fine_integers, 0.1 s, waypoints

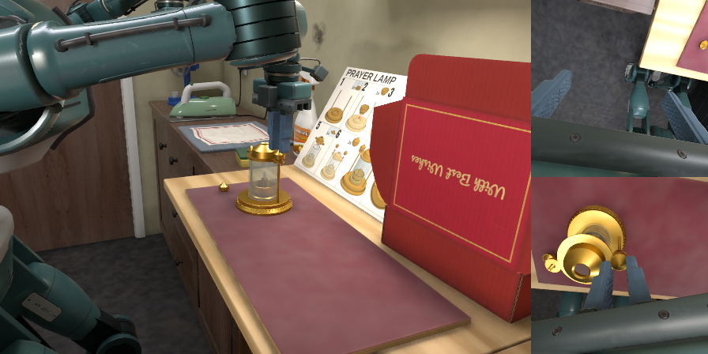R 487 -54 150, -1 0 -100, 35 -93 0, 17. L 359 322 280, 0 0 -100, 0 -100 0, 110. Base. Camera 169 -777 363, 35 87 -33, 93 -37 2
48708,-5401,15031,30885,5665,-181,1745,35862,32240,27973,31413,28,15,11000,0,0,0

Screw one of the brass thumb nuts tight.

48706,-5423,14739,29229,11530,-130,1745,35867,32207,27983,31413,30,12,11000,-51,-2,-2
